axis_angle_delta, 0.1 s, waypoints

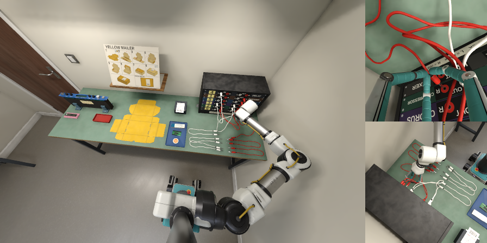R 740 -400 952, 40 -17 -90, 82 51 27, 1, tips 0 -3 199, 11 7 200, -3 4 201. Base. Camera 77 1 1858, 50 9 -86, 16 -99 -1

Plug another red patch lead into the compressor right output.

position: 0.0 -0.1 -0.1; rotation: -0.10 -0.89 0.44 1.8; gripper: 3.7; thumb: 0.0 2.5 -1.1; index: -3.0 -1.8 -1.5; middle: 3.2 -2.0 -1.9
base: 0.0 0.0 0.0
